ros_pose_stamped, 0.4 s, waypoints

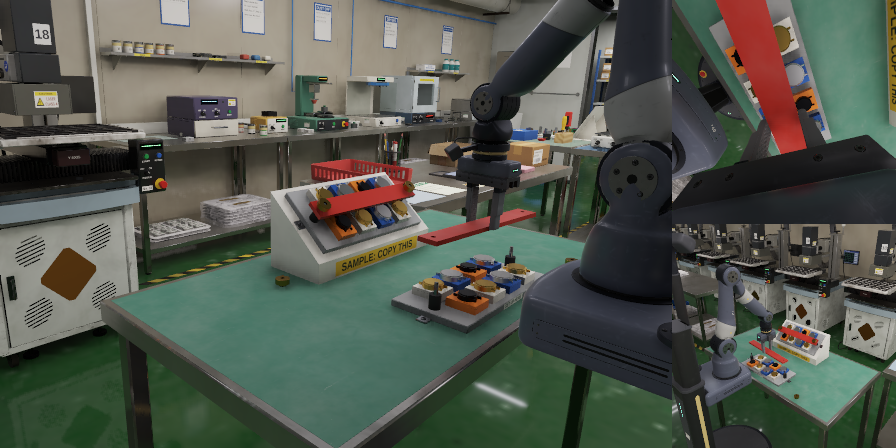R 336 -35 150, 0 -1 -100, 100 -9 0, 42. Base. Camera -129 871 404, 66 -70 -27, -72 -69 3
pose: {position: {x: 0.3355, y: -0.0354, z: 0.1496}, orientation: {x: 0.737, y: 0.676, z: -0.001, w: 0.004}}
gripper: {position: 0.0415}
base: {forward: 0.0000, left: 0.0000, turn_left: 0.000}

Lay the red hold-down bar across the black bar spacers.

pose: {position: {x: 0.3343, y: -0.0311, z: 0.0928}, orientation: {x: 0.702, y: 0.712, z: 0.001, w: 0.003}}
gripper: {position: 0.0298}
base: {forward: 0.0001, left: 0.0000, turn_left: 0.000}
